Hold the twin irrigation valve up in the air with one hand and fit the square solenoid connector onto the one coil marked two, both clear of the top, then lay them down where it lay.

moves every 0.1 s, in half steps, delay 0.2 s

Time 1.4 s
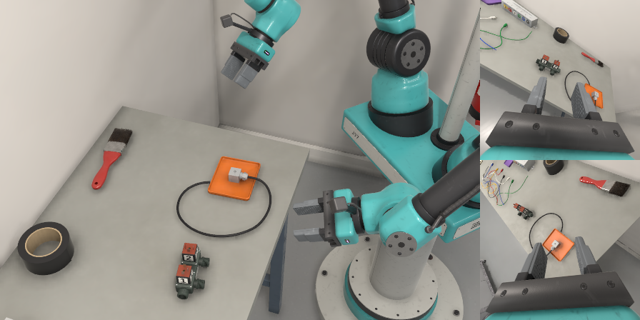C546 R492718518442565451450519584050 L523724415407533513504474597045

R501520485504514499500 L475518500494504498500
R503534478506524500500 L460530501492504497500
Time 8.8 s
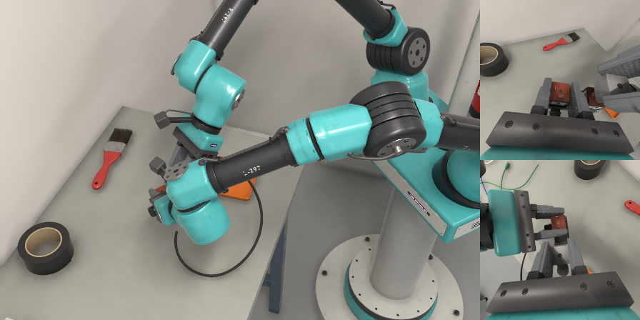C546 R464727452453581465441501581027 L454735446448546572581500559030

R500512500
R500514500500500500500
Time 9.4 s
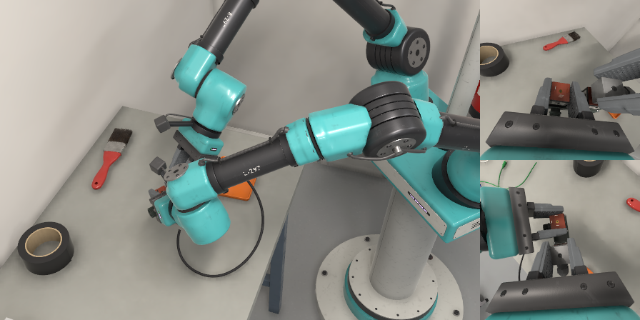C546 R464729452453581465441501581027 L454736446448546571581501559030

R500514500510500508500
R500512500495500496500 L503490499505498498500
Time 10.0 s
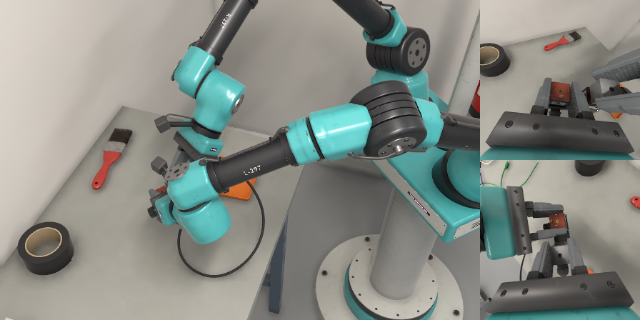C546 R464731453454580462441504581027 L454736446447546571581503559030

R499514502487500489500
R499514502499500496500
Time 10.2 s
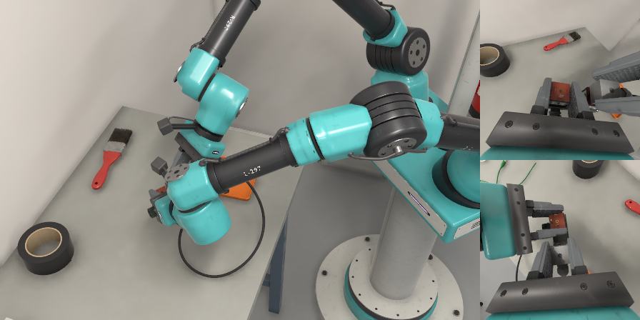C546 R464731452451580465441499581027 L454736445447546571581503559030

R501516496516502508500
R501516496504502501500
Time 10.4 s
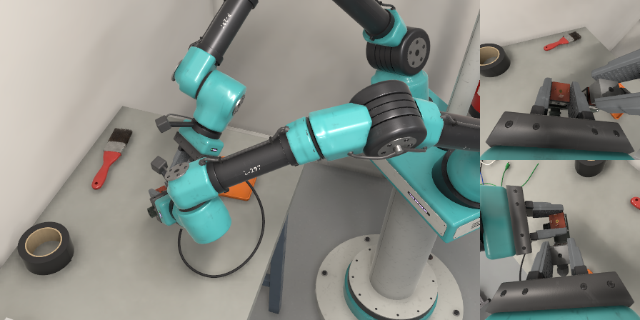C546 R464731453453580461441504581027 L454736446447546571581503559030

R499516502485500488500
R499514502497500497500
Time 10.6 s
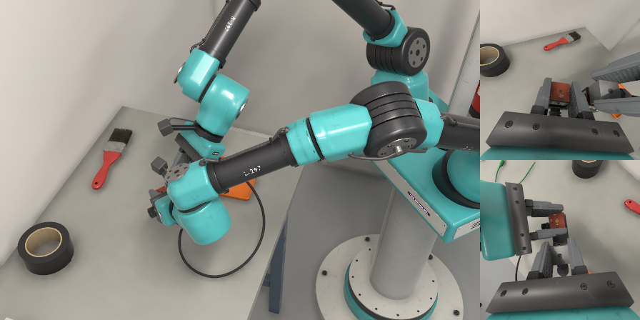C546 R464731452450580466441497581027 L454736445447546571581503559030

R501514496516500510500
R501516496504500501500
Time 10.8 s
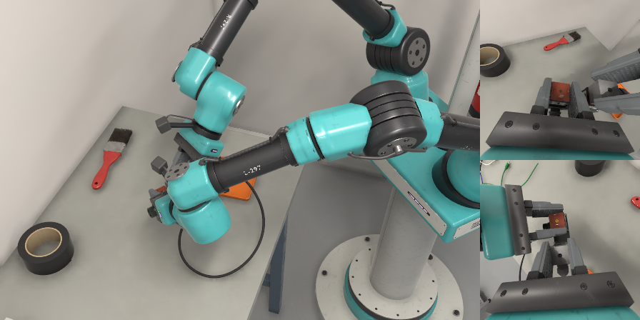C546 R464732453453579461441505581027 L454736446447546571581503559030

R499516502486500487500
R499514502496500494500
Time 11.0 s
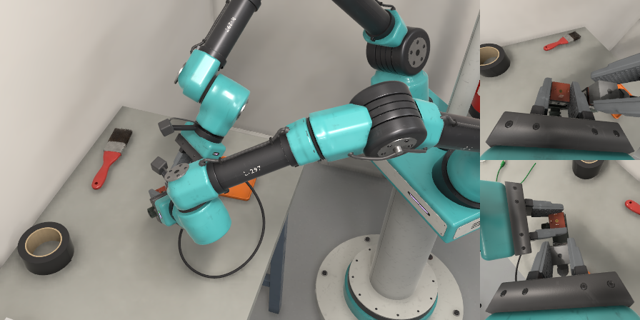C546 R464732452450579464441500581027 L454736445446546571581503559030

R501512496511500506500
R501514496506500502500
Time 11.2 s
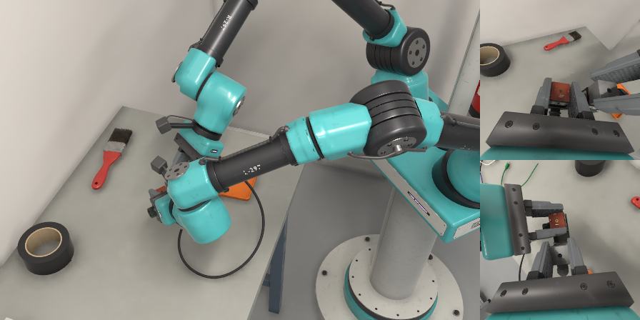C546 R464732453453579461441504581027 L454736446447547570581503559030

R499514502496500494500
R499512502498500495500
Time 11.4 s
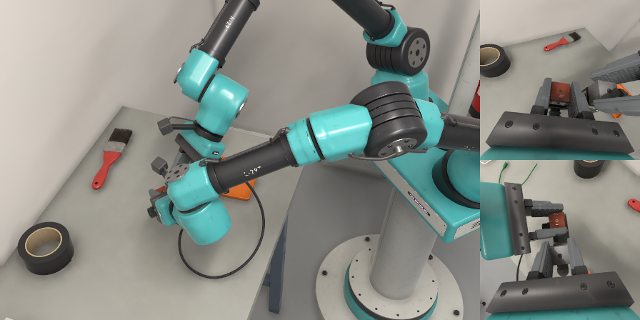C546 R464732452451579464441500581027 L454736446447546571581503559030

R501510498503500499500
R501502498505500498500
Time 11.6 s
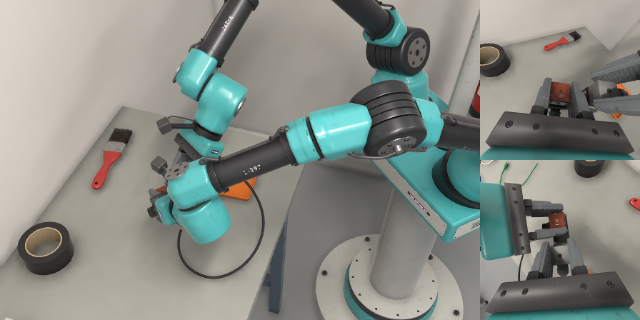C546 R464732453452579462441502581027 L454736446447547571581503559030

R500494500504500495500
R500492500502500494500
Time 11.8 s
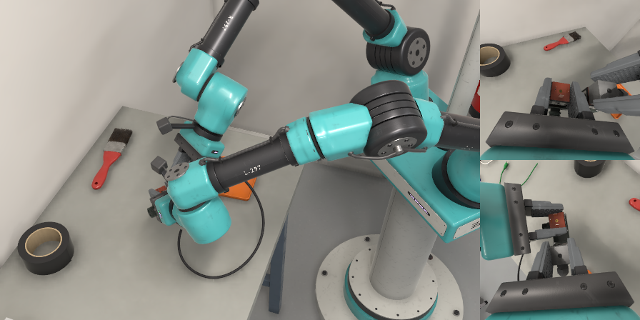C546 R464731453452580464441501581027 L454735446447546571581502559030

R500492500502500494500
R500498500
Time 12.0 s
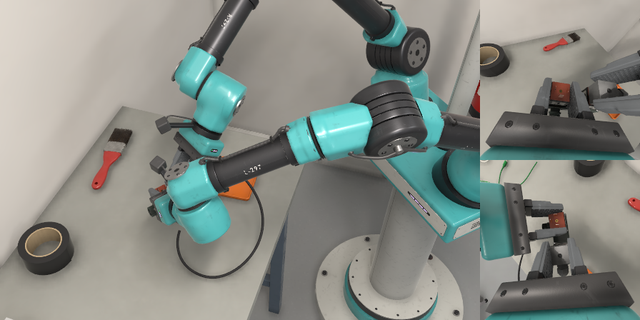C546 R464730452453581464441501581027 L454735446447546572581500559030

R500504500500502500500
L500504500
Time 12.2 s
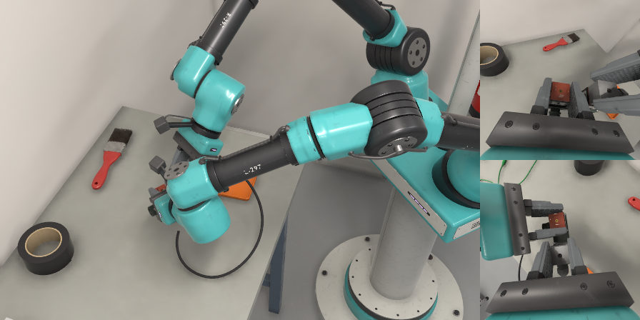C546 R464730452454582465441502581027 L454735446448546572581499559030

R500502500
hold
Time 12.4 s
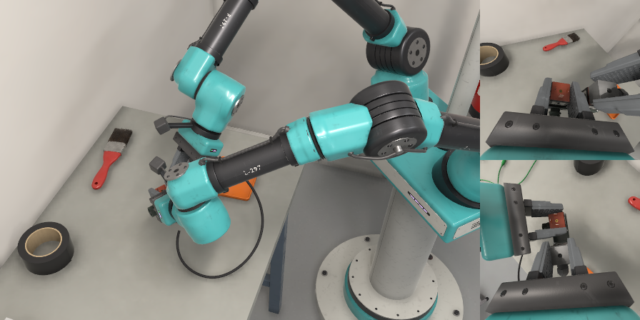C546 R464731452454581465441501581027 L454735446448546572581500559030

hold
R500500500500500500515
hold
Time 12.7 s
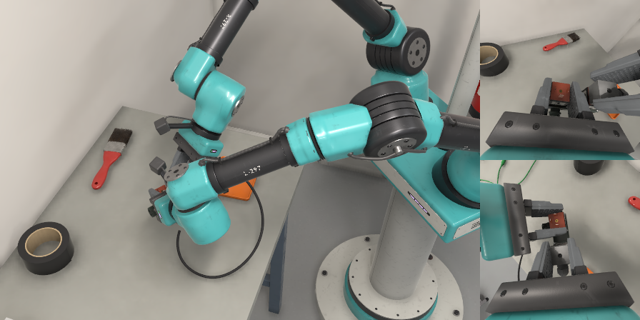C546 R464731452454581465441501581027 L454735446448546572581500559030

hold
hold
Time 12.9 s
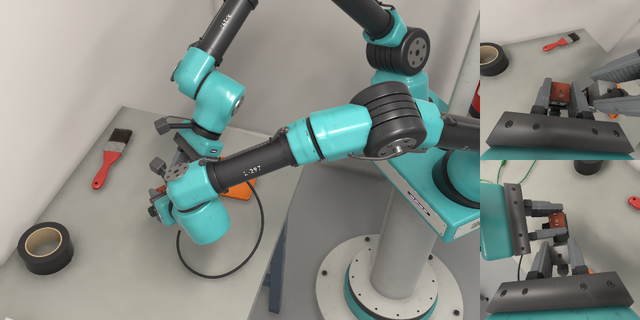C546 R464731452454581465441501581033 L454735446447546572581500559030

R502496501
R503492503
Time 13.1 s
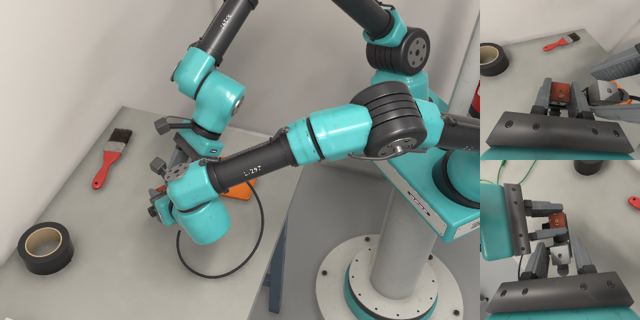C546 R464731452454581465441501581042 L454735446447546572581500559030

R506482506
R513468511
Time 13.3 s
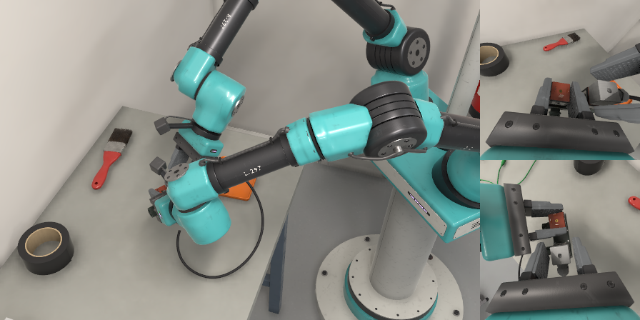C546 R464730453454581465441501581042 L454735446447546572581500559030

R522450516 L504502495500496500500
R530432523 L511506487502490501500
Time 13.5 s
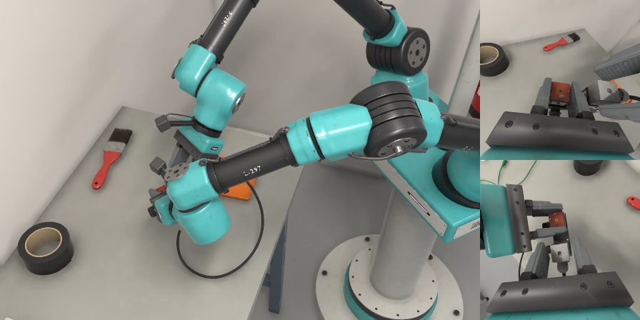C546 R465728453454581465441501581042 L454735446447546572581500559030

R537424528500500500540 L517512474502482501500
R537424528501500498540 L525518464503474499500
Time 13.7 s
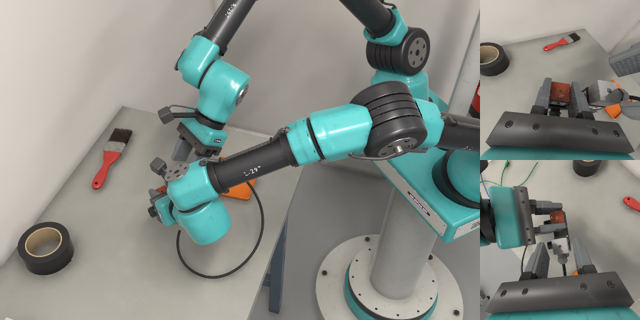C546 R468722456454581465441501581042 L454736445445546570579501561030

R531434526501500498540 L532522456503468499500
R523452519500500500540 L533524454502466501500
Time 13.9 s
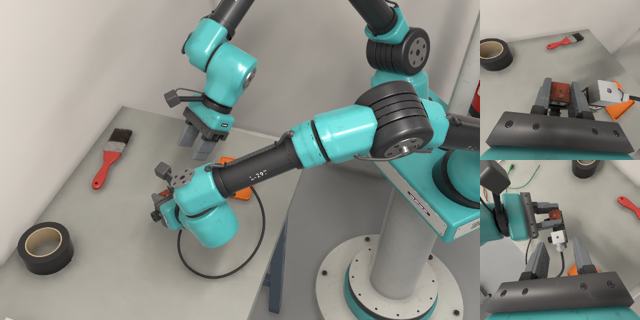C546 R471715458454581465441501581044 L456737443441545567576501565030

R515470512500500500532 L533524454502466501500
R507488505 L535524453500466500500
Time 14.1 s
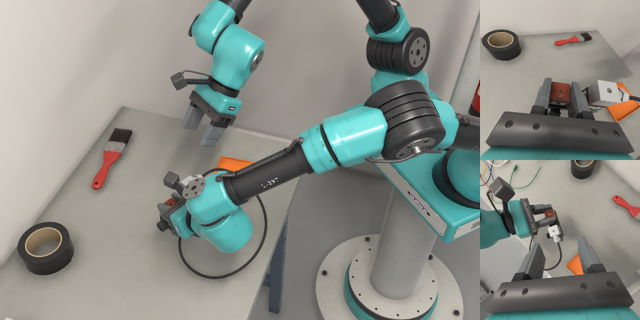C546 R475706461454582465441502581066 L460740437431544558564500576030

L535524453501466498500
L535524453503466499500
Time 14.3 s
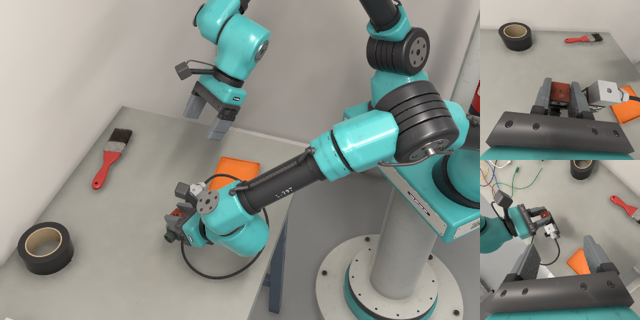C546 R476704462454582465441502581080 L463742433426544551556500583030

L536530451503466497500
L537534449504466495500
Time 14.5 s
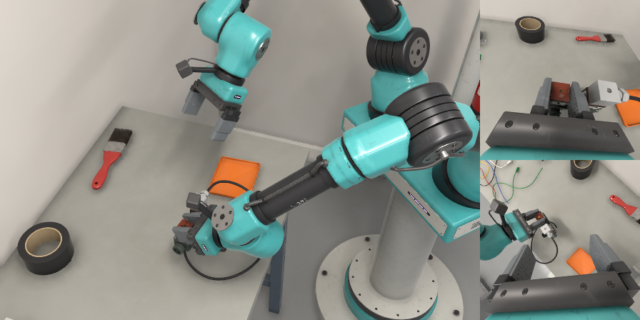C546 R477703462454582465441502581094 L466745428420544540545500589030

L516542455503472497500
L486556461503480499500
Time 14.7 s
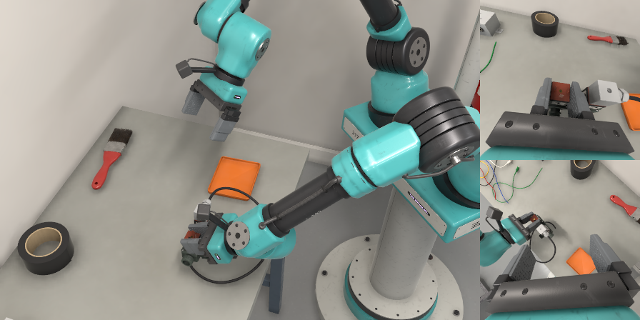C546 R477703462454582465441502581094 L470749422415545529532499595030

L467556474502488501500
L469538487501492503500
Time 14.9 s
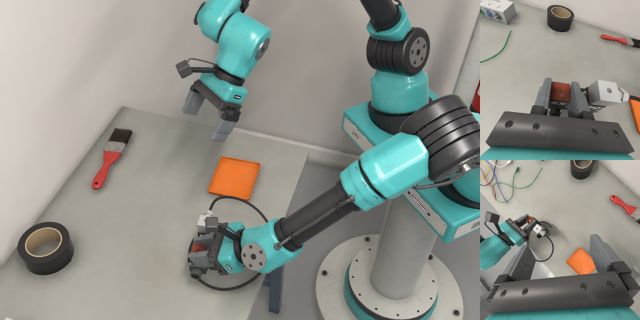C546 R477703462454582465441502581094 L472753417413546520521498598030

L476522496
L482514496499498502500
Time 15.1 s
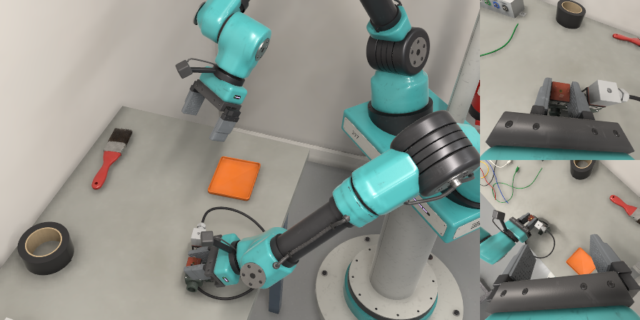C546 R477703462454582465441502581094 L469760414412546516516497599030

L488510498499498502500
hold
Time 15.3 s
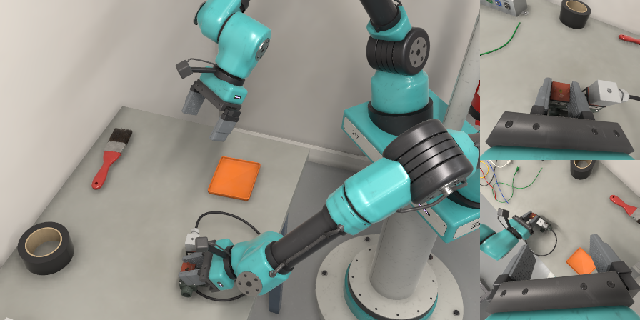C546 R477703462454582465441502581094 L466762413412545514514498599030

hold
L490504503499502504500
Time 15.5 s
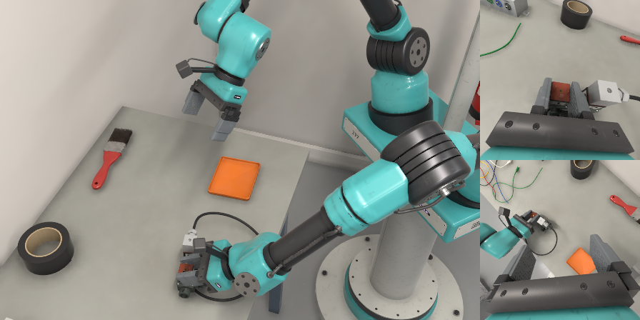C546 R477703462454582465441502581094 L465762413412545513514498599030

L483498505498502506500
L469496504
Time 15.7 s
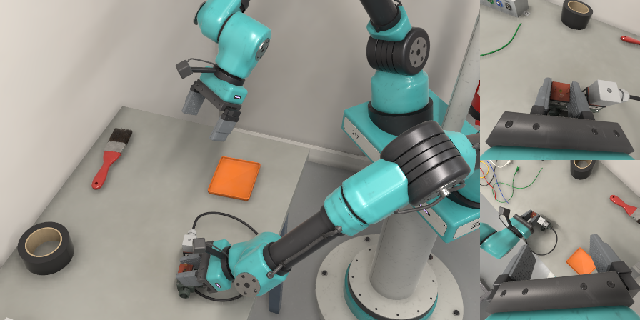C546 R477703462454582465441502581094 L465762413412545513513498599030

L459494503
L456498504
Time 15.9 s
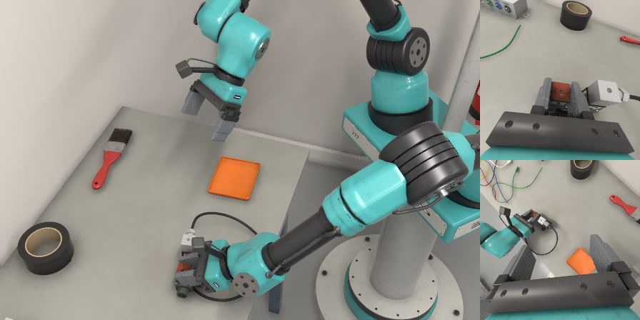C546 R477703462454582465441502581094 L464762413411544513514499599030

L457502502
L470508502
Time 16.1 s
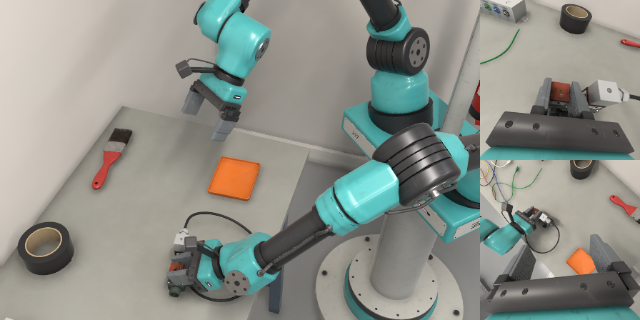C546 R477703462454582465441501581094 L458762414411543513514499599030

L485512501
L497514501
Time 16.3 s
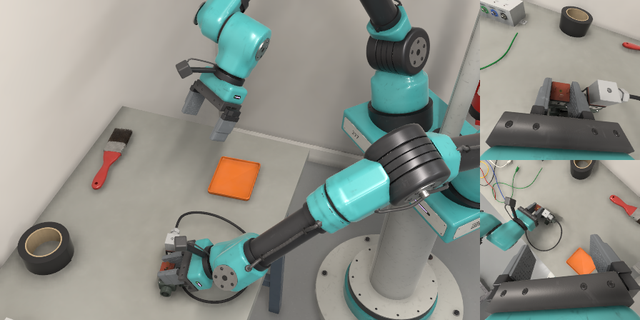C546 R477703462454582465441501581094 L453762414411543514515499599030

L504514499
L515514499501500503500
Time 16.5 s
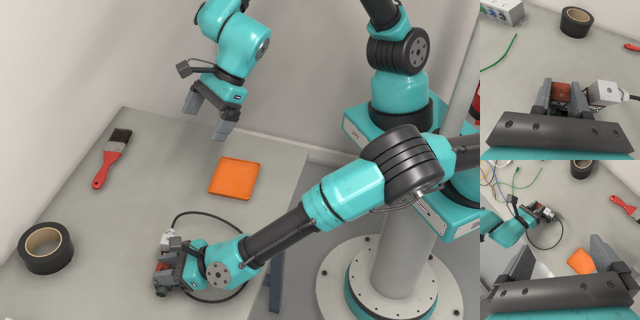C546 R477703462454582465441502581094 L453763414411544513514499599030

L529514497
L537516498
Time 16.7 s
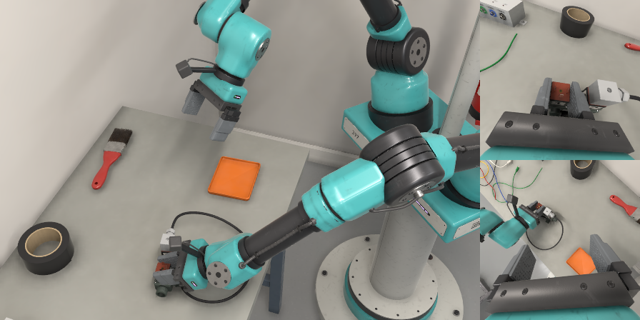C546 R477703462454582465441502581094 L453763414411543513514500599030

L535516497
L526518498
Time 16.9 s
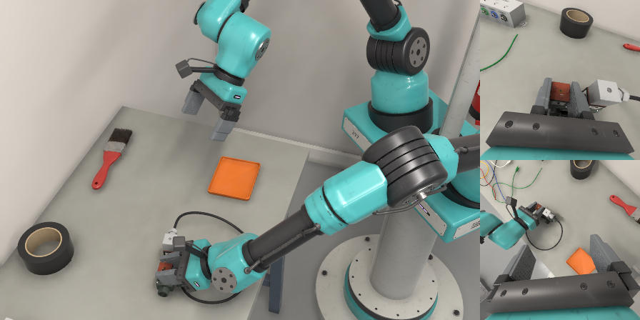C546 R477703462454582465441502581094 L455763414410542513514500599030

L519518500
hold
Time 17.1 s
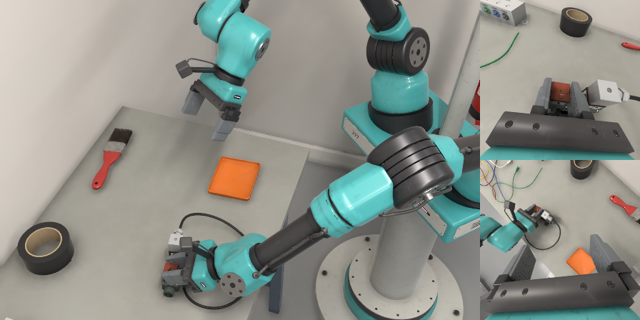C546 R477703462454582465441502581094 L458763414410541513514500599030

L511520500
hold
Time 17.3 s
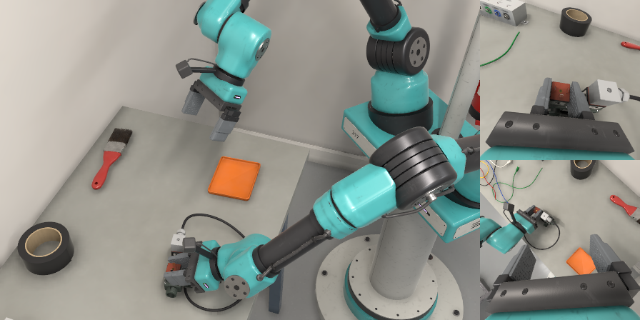C546 R477703462454582465441502581094 L459763413409540513514500599030

L511518500
hold
L502518501499500491500
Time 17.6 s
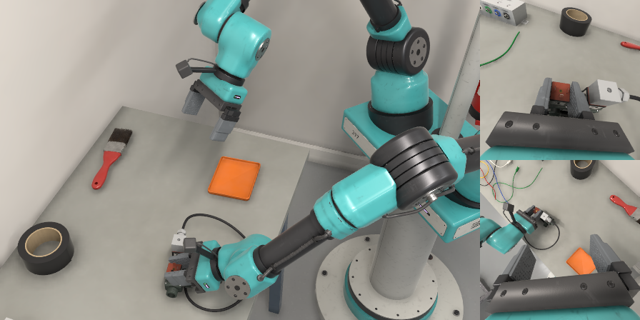C546 R477703462454582465441502581094 L459763413409540513514499599030

L496518501500500489500
L491516501500500489500
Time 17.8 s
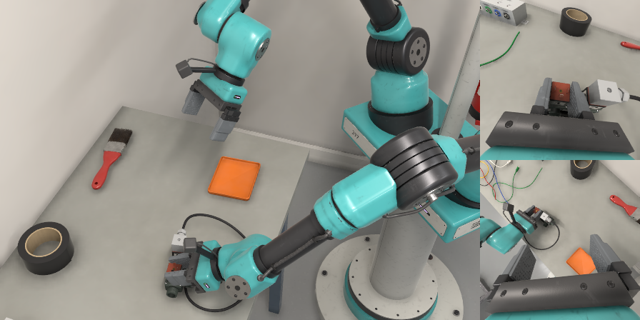C546 R477703462454582465441502581094 L458763413410542513514499599030

L489516500498500493513
L492516499
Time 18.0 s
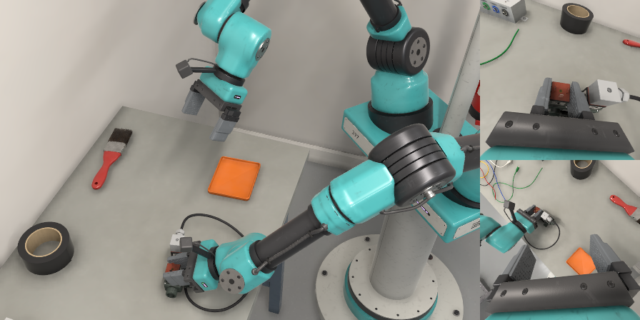C546 R477703462454582465441502581094 L458763414412546513514499599030

hold
R501500498
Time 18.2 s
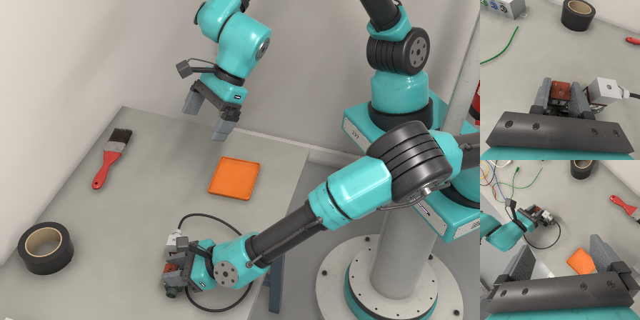C546 R477703462454582465441502581094 L457764414413547513514500599041

hold
R500500500 L507494498
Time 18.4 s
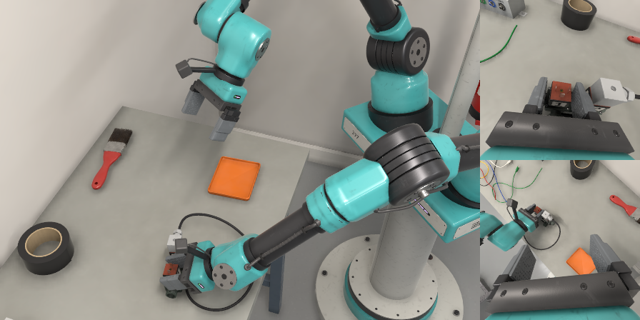C546 R477703462454582465441502581094 L457765414413547513514500599043

L516490497
L531484496
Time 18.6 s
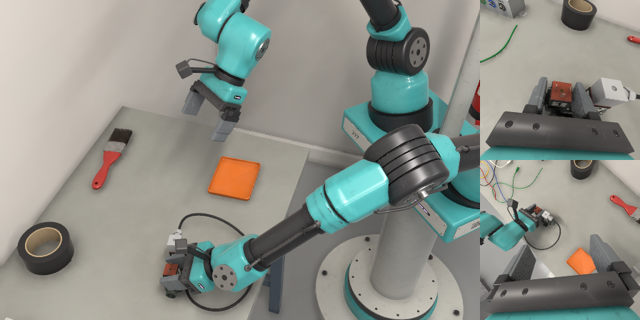C546 R477703462454582465441502581094 L457765414412547513514500599043

L547476493
L563462490
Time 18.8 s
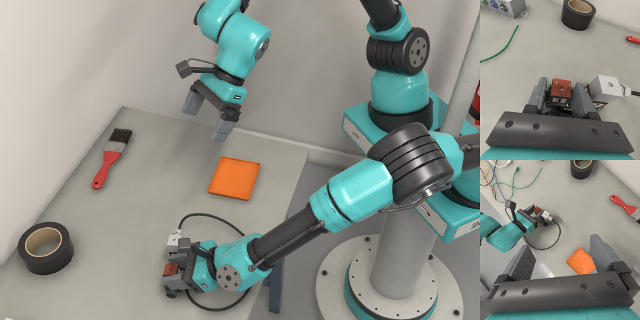C546 R477703462454582465441502581094 L460763413412547513514500599043

L573452492500500500540
L573444492500500500540
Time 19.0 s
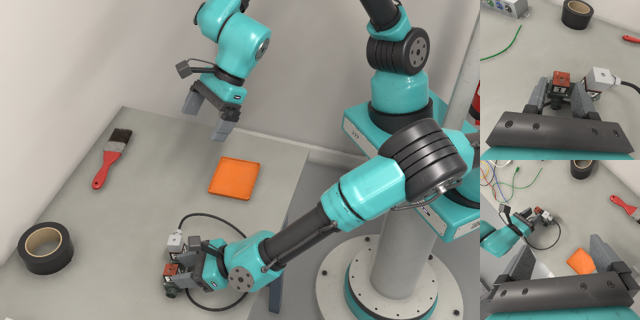C546 R477703462454582465441502581094 L465761412412546512514500599043

L567442490501500498540
L553452493501500498540
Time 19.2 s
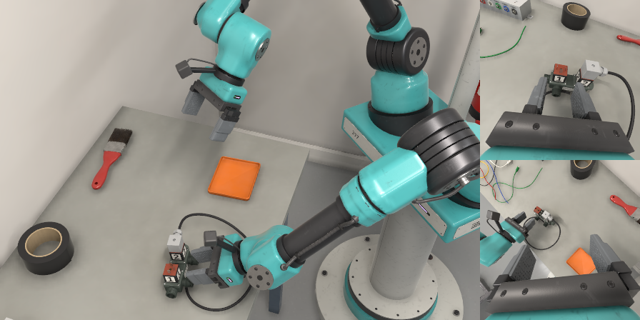C546 R477703462454582465441502581094 L473755411412546512513500599048

L537468498500500500533
L517484500
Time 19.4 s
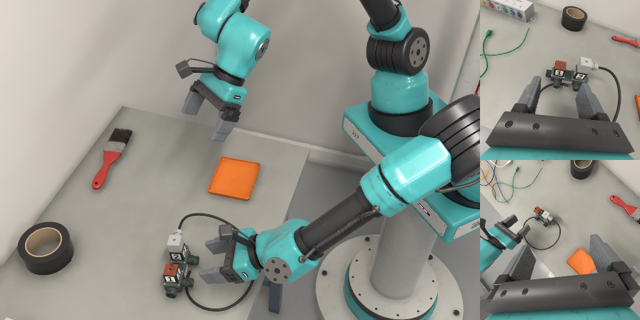C546 R477703462454582465441502581094 L482747410412547512513500599070

L504496499
L500500500
